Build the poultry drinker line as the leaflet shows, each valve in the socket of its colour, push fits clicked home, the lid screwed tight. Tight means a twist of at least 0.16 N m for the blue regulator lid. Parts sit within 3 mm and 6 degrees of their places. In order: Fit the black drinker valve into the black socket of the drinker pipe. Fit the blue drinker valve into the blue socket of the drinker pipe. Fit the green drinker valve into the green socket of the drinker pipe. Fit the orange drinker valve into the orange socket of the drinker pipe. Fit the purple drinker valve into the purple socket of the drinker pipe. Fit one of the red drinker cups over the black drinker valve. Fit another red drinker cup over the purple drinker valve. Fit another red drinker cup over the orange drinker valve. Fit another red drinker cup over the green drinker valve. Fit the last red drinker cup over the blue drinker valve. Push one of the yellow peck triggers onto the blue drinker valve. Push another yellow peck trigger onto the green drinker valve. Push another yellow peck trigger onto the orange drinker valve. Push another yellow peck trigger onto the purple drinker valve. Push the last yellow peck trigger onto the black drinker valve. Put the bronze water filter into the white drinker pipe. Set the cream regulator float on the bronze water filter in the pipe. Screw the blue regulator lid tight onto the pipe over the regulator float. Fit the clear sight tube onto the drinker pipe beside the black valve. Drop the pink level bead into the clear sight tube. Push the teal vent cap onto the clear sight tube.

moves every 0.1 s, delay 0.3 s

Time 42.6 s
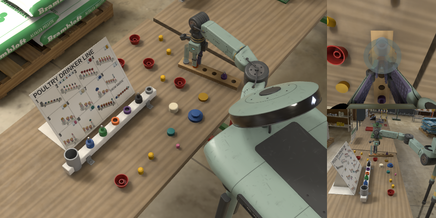C553 R537870603500600500548500588011e590814530

R500477500
R500462500
R500454500
R500453500
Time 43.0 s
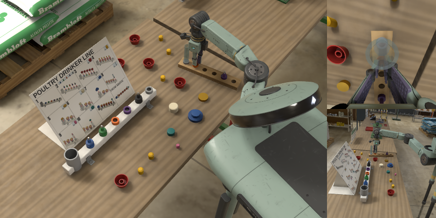C553 R537867603500600500548500588011e590813530

R499456499
R494467494500497499500
R487477488500493499500
R476485477500489500500
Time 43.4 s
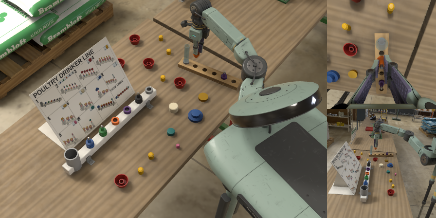C553 R537848603500600500548500588011e586805529

R468490468500486500500
R464493464500484500500
R462496463499483500500
R461498462499483501500
